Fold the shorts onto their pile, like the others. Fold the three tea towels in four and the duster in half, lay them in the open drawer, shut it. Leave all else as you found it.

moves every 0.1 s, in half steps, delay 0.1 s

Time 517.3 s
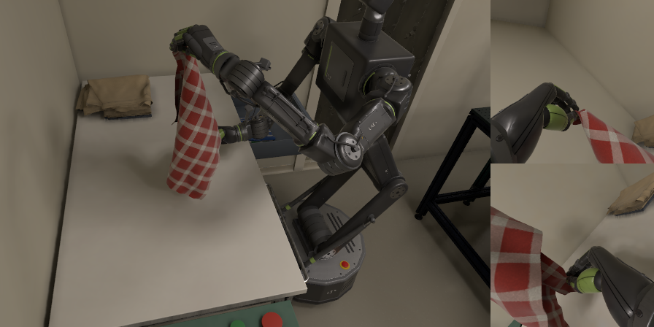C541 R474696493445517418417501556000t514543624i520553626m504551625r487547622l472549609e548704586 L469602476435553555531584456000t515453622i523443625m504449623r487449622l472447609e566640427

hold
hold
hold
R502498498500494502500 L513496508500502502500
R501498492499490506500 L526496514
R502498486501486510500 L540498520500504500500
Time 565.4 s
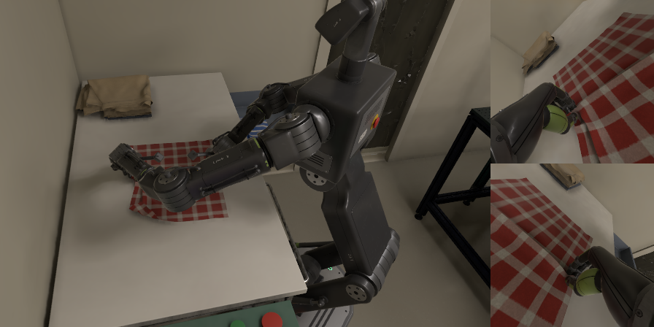C541 R485733505499600501472499596000t517542623i522556625m504555624r487551622l473553610e537674540 L421733493500600503515503401000t513456621i521443624m504441624r487444622l472441609e469663414

Lt504487495i500509497l500502500
Lr500502500
R502500500 L505502497
R502488500502502500500 L505490497t504486494m500506498
R504470503 L505472497498502500500
R504450501502504500500 L504448499500502500500
R506440503504504501500e483464506 L504436499
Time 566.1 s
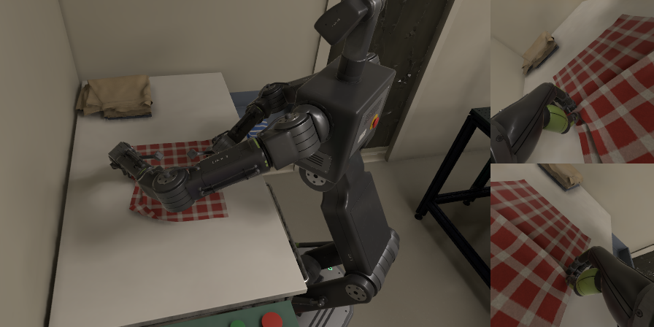C541 R485731505500600502473498596000t517543623i522556625m504554624r487551622l473553610e537673541 L421731493500600502515502401000t513456622i521443624m504441625r487446622l472443609e469662413

R507438505506500501500e474440512 L507434497502498500500i499509497l500501500
R509438509506498501500e471426516 L507434497506496501500
R510438514506494501500e477424521 L510436498506494501500
R511438520506492501500e484428524 L514438500506492501500t504485494r500501500
R513440522506492501500e490432525 L516440500506492501500
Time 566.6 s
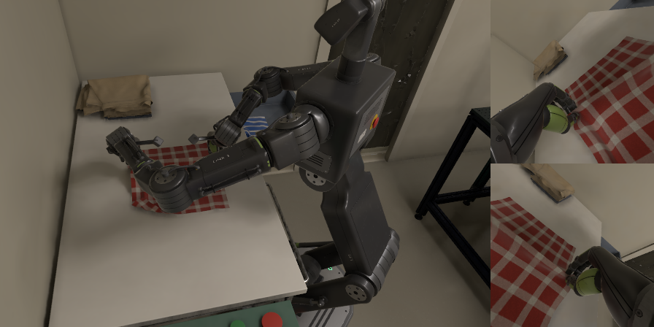C541 R486714507498600506472493596000t517543623i522556625m504554624r487551622l473553610e531658545 L422714492499600505517505402000t513456622i521444625m504441625r487446622l472444609e469655406

R515442524506492501500e495436523 L518438501508492503500i499510496
R515444524506490503500e498438524 L520440503508490501500m500507498
R514442526506488503500e502444525 L520442503506488501500
R516442531506488501500e508450529 L522444503506486503500i500510496
R515442533506488501500e513452534 L525442506506486503500t504484493r500501500l500501500e507478479
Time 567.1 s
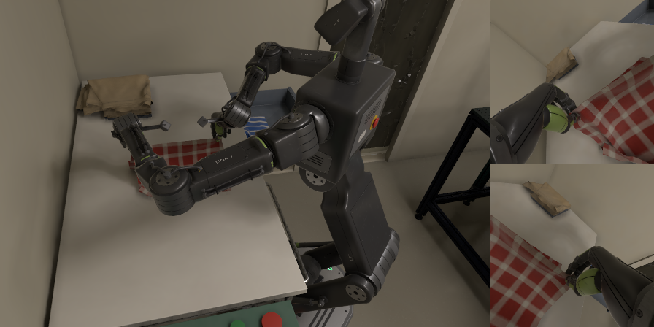C541 R489698514495599512464487592000t517543623i522556625m504554624r487551622l473553610e530640553 L426698493497599511526512404000t513456622i520443625m504441625r487447622l472444609e470649399

R517444533506486503500e517454535 L529444506506488501500
R519448535506486503500e521454537 L529444506506488501500
R521454537506488501500e523452536 L533450507506486501500
R520454539506488501500e528430532 L533452507506486503500
R524460542506486503500e534420529 L539460510506486503500
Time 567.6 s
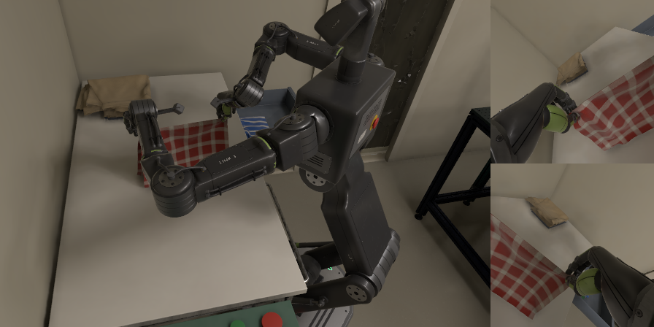C541 R493684523491598516453482586000t517543623i522556625m504554624r487551622l473553610e535627563 L433684494493598516538518409000t513456622i521443625m504442625r487447622l472445609e472644394

R526466544506484503500e542418530 L543466510504484503500
R531470547504484501500e549432536 L551470512504484503500
R532474545504484501500e550460542 L553474514504484501500
R527482538502486502500e545480539 L545480513504486501500
R520488527502490502500 L533486511502490500500
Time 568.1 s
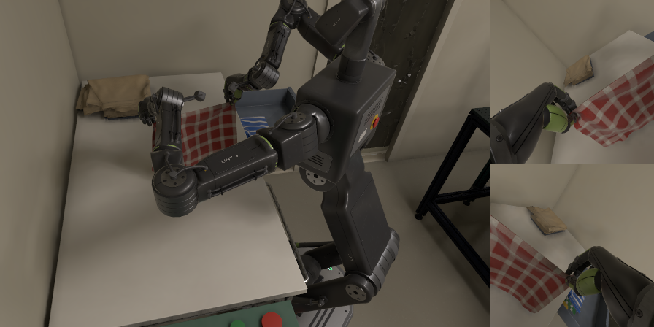C541 R499675535486597519441477577000t517543623i522556625m504554624r487551622l473553610e548609573 L445675497488597519551522417000t513456622i521443625m504442625r487447622l472445609e473642392

hold
R504498503 L504498499500500500500
R502498500
L504498501
hold
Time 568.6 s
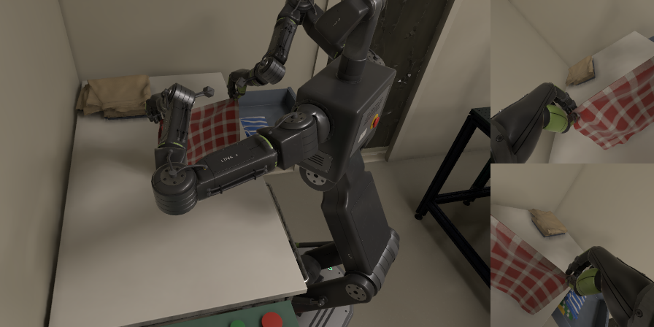C541 R501674539485597519438476574000t517543623i522556625m504554624r487551622l473553610e552607577 L448674498487597519554523419000t513456622i521443625m504442625r487447622l472445609e473642393

hold
R506498503 L506498503
R506498503
hold
hold
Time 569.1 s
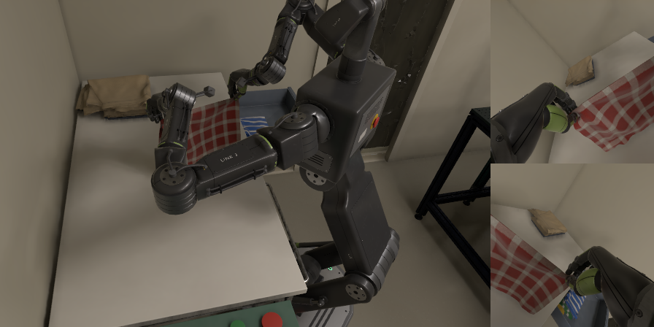C541 R502673539485597519438476575000t517543623i522556625m504554624r487551622l473553610e552607577 L449674499487597519554523419000t513456622i521443625m504442625r487447622l472445609e472642393

hold
hold
hold
hold
hold
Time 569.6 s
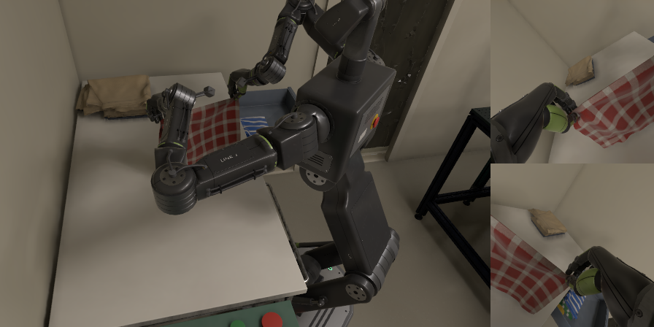C541 R502673539485597519438476575000t517543623i522556625m504554624r487551622l473553610e552607577 L449674499487597519554523419000t513456622i521443625m504442625r487447622l472445609e472642393

hold
hold
hold
hold
hold
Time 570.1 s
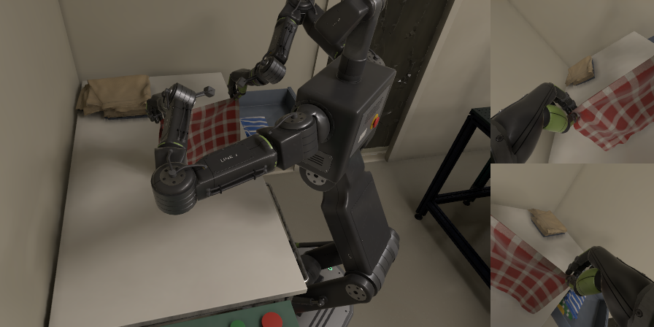C541 R502673539485597519438476575000t517543623i522556625m504554624r487551622l473553610e552607577 L449674499487597519554523419000t513456622i521443625m504442625r487447622l472445609e472642393

hold
hold
hold
hold
hold
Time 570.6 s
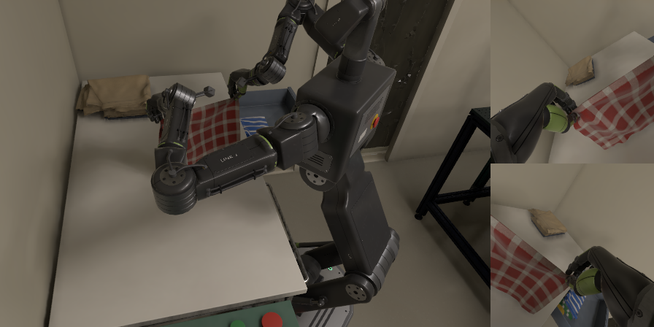C541 R502673539485597519438476575000t517543623i522556625m504554624r487551622l473553610e552607577 L449674499487597519554523419000t513456622i521443625m504442625r487447622l472445609e472642393

hold
hold
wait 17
R504508501 L504506501
R504518499 L502514500
R502524498 L502522500502500502500
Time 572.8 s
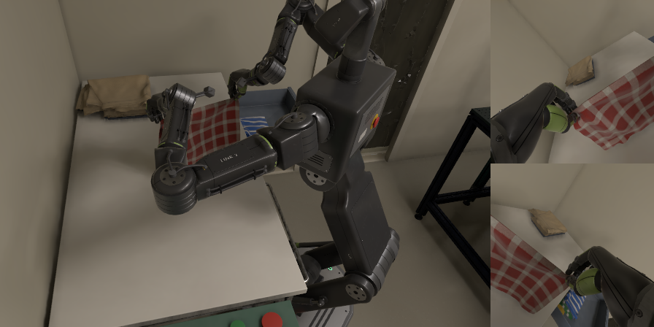C541 R502674539485597519438476575000t517543623i522556625m504554624r487551622l473553610e552607577 L449674499487597519554523419000t513456622i521443625m504442625r487447622l472445609e472642393

R500526500 L500526502
R495526507 L495526509
R489522517 L489520517
R486518524 L484516524
R483514530 L484514528
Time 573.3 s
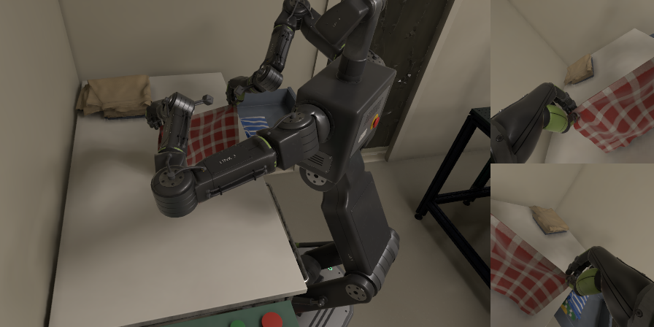C541 R500682541485597519438476574000t517543623i522556625m504554624r487551622l473553610e551613579 L447682501486597520554524419000t513456622i521443625m504442625r487448622l472445609e471646396

R481510530 L483512530
R484510528e512504514 L482510528
R484508528500500502500e511502510 L482508526
R482506526e510504512 L482506526
R482508526e508508511 L482506528
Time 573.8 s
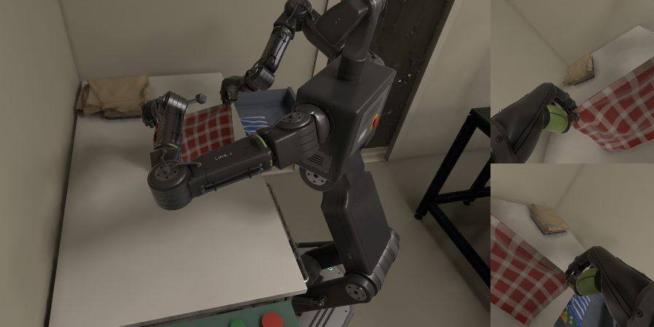C541 R495685548485597519438476575000t517543623i522556625m504554624r487551622l473553610e553614581 L441685508487597520554524419000t513456622i521443625m504442625r487448622l472445609e469648402

R484510528e507508509 L482506528
R484508528502500502500e507508509 L484508528502500502500
R484506526e503508505 L484508526
R489506521e503506505 L487506520
R492504515e502504502 L492502515502500500500
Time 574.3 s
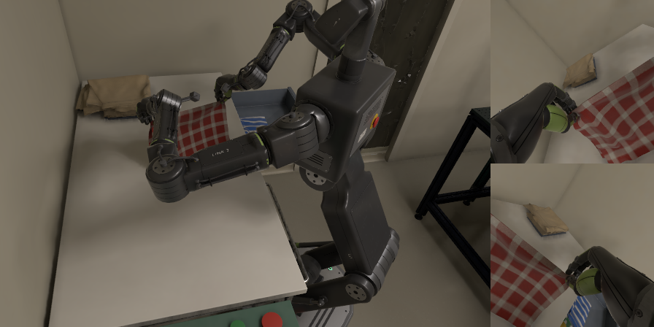C541 R489688556484597520438475574000t517543623i522556625m504554624r487551622l473553610e555616583 L436688516486597521554525419000t513456622i521444625m504442625r487448622l472445609e466650410

R497502508
hold
hold
hold
hold
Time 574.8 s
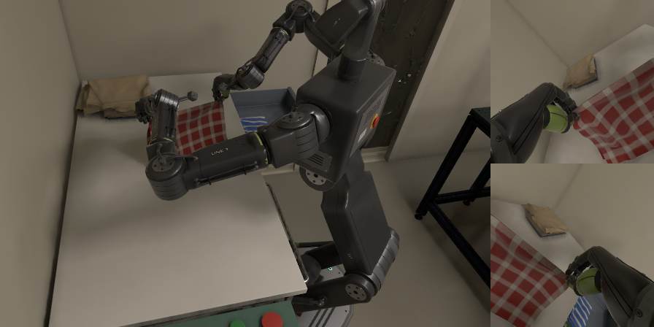C541 R487689558484597520438474574000t517543623i522556625m504554624r487551622l473553610e555617584 L434689518486597521554526420000t513456622i521444625m504442625r487448622l472445609e466651412

hold
L502498500
R502498500 L500498500
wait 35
R499504506 L499504504
R494514511502500502500 L494514511
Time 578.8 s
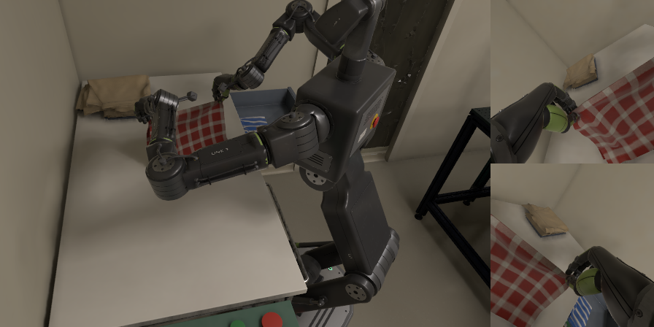C541 R487689558484597520438474574000t517543623i522556625m504554624r487551622l473553610e555617584 L434689518486597521554526420000t513456622i521444625m504442625r487448622l472445609e466651412

R489524519 L489524519502500502500
R486528524 L486528524
R484530526 L486530528
R484532526502500502500 L484532526502498502500
R484532526e492518497 L484530526
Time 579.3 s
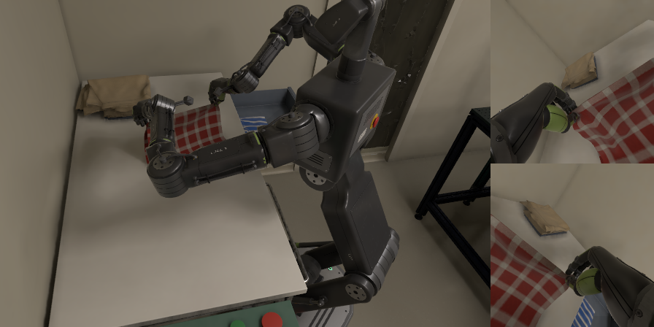C541 R483697564483596521438473574000t517543623i522556625m504554624r487551622l473553610e554622584 L430697524485596522553527420000t513456622i521444625m504442625r487448622l472445609e465655417

R484530526502498502500 L484528526
R484528526 L484530526502500502500
R484530526502500502500 L484532526
R484530526 L484530526502500502500
R482530526502500502500 L482528526504500503500e499508536
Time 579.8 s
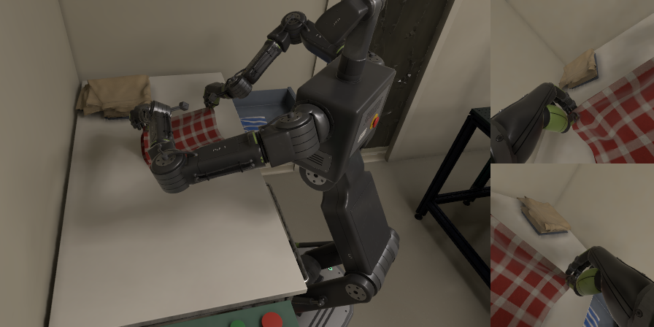C541 R477707572482596522438471573000t517543623i522556625m504554624r487551622l473553610e553629584 L424707532484596524554529421000t513456622i521444625m504442625r487448622l472445609e466661427

R482530526502500502500 L482530526e501508536
R482530526502500502500 L482528526
R482528528502500502500 L484528526502500502500
R484530528502500502500 L484528526504500503500
R484530526503500505500 L484530526504500503500
